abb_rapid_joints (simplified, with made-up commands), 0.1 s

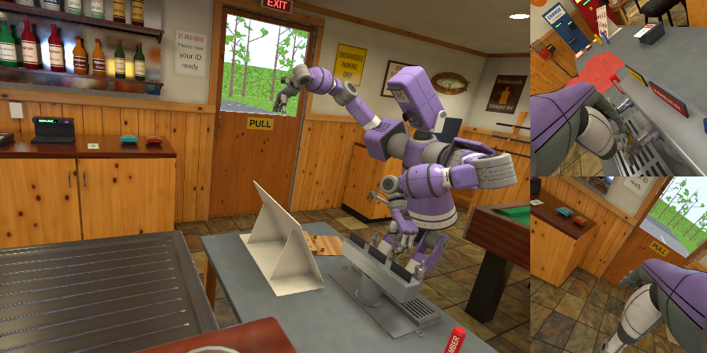R joints -17 147 35 61 91 -104 99, 522 -453 546, 4 -13 -99, -12 -99 12, 96, tips 15 -12 123, 21 106 124, 4 106 125, -12 107 122. L joints 124 44 -125 123 69 -100 160, 408 252 188, 3 3 -100, -18 -98 -3, 0, tips 17 -40 121, 22 -54 123, 6 -55 122, -10 -43 56. Torso joints 478. Base. Camera 1264 805 670, -47 -83 -30, -88 45 12
T_ROB_R: MoveAbsJ [-16.7,147.2,35.2,60.9,90.7,-103.6,98.6], v10, fine, tool0;
T_ROB_R: g_MoveTo 96.0;
T_ROB_R: Set_thumb [15.0,-12.1,123.1];
T_ROB_R: Set_index [21.1,105.7,124.2];
T_ROB_R: Set_middle [4.0,106.4,125.3];
T_ROB_R: Set_ring [-12.5,106.7,121.6];
T_ROB_L: MoveAbsJ [123.8,44.1,-124.5,123.4,69.1,-99.9,159.8], v10, fine, tool0;
T_ROB_L: g_MoveTo 0.0;
T_ROB_L: Set_thumb [16.9,-40.5,121.1];
T_ROB_L: Set_index [22.4,-53.7,123.3];
T_ROB_L: Set_middle [6.2,-55.1,121.8];
T_ROB_L: Set_ring [-9.9,-42.8,55.9];
Set_torso [477.8];
Set_base [0.0,0.0,0.0];

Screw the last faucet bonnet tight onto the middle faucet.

T_ROB_R: MoveAbsJ [-16.6,147.4,35.3,60.7,90.7,-103.7,98.5], v10, fine, tool0;
T_ROB_L: MoveAbsJ [123.5,44.3,-124.8,123.4,68.9,-99.6,159.8], v30, fine, tool0;
T_ROB_L: Set_thumb [16.9,-49.0,118.0];
T_ROB_L: Set_index [21.5,-47.9,121.3];
T_ROB_L: Set_middle [6.1,-52.1,121.8];
T_ROB_L: Set_ring [-9.9,-42.8,55.8];
Set_base [-0.1,-0.1,0.0];
